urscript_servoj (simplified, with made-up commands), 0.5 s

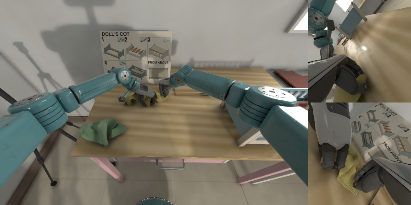R joints 83 13 -88 54 67 -42 17, 676 -58 796, 1 0 -100, 87 50 1, 5, tips 15 37 125, 21 56 126, 4 58 125. L joints 78 16 -79 58 96 -52 -57, 609 34 797, 14 0 -99, -9 100 -1, 29, tips 15 -24 124, 21 -68 125, 4 -66 126. Torso joints 246. Base. Head 0 49. Camera 171 0 1297, 66 0 -75, 0 -100 0
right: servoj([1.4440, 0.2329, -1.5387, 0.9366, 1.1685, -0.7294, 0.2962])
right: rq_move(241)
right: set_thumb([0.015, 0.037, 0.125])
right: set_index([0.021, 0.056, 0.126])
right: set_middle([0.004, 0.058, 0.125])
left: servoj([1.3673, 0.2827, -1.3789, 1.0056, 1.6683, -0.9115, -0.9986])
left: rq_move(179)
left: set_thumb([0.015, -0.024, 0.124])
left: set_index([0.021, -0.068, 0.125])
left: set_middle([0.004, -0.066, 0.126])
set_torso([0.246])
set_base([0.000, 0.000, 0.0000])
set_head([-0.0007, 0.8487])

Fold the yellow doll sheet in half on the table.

right: servoj([1.4411, 0.2312, -1.5402, 0.9314, 1.1711, -0.7313, 0.2923])
right: rq_move(255)
right: set_thumb([0.015, 0.046, 0.125])
right: set_index([0.021, 0.047, 0.124])
right: set_middle([0.004, 0.048, 0.125])
left: servoj([1.3679, 0.2821, -1.3788, 1.0045, 1.6685, -0.9119, -0.9988])
left: rq_move(226)
left: set_thumb([0.016, -0.032, 0.124])
left: set_index([0.021, -0.058, 0.126])
left: set_middle([0.004, -0.055, 0.126])
